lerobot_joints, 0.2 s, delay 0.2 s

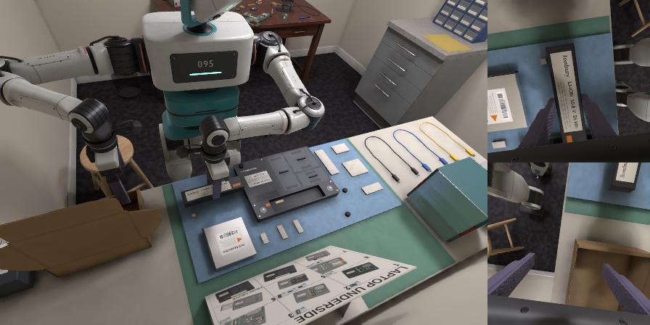R joints 103 73 -99 127 -85 91 -41, 350 -300 977, 0 0 -100, 100 9 0, 128. L joints 81 8 -83 93 -99 96 -1, 409 -32 935, 0 -1 -100, -100 -10 0, 49. Torso joints 385. Base. Camera 850 -126 1631, -58 25 -77, 28 95 9
{"right_j1.pos": 102.7, "right_j2.pos": 72.9, "right_j3.pos": -98.6, "right_j4.pos": 127.4, "right_j5.pos": -85.0, "right_j6.pos": 90.6, "right_j7.pos": -40.9, "right_grip.pos": 100, "left_j1.pos": 81.2, "left_j2.pos": 8.0, "left_j3.pos": -82.9, "left_j4.pos": 92.9, "left_j5.pos": -98.6, "left_j6.pos": 95.7, "left_j7.pos": -0.5, "left_grip.pos": 38, "t1.pos": 384.9, "forward.pos": 0.0, "left.pos": 0.0, "turn_left.pos": 0.0}

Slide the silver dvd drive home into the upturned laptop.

{"right_j1.pos": 102.4, "right_j2.pos": 71.4, "right_j3.pos": -98.4, "right_j4.pos": 127.7, "right_j5.pos": -84.9, "right_j6.pos": 90.3, "right_j7.pos": -39.1, "right_grip.pos": 100, "left_j1.pos": 83.9, "left_j2.pos": 19.1, "left_j3.pos": -78.1, "left_j4.pos": 99.6, "left_j5.pos": -94.0, "left_j6.pos": 100.5, "left_j7.pos": 18.6, "left_grip.pos": 29, "t1.pos": 385.0, "forward.pos": 0.0, "left.pos": 0.0, "turn_left.pos": 0.0}
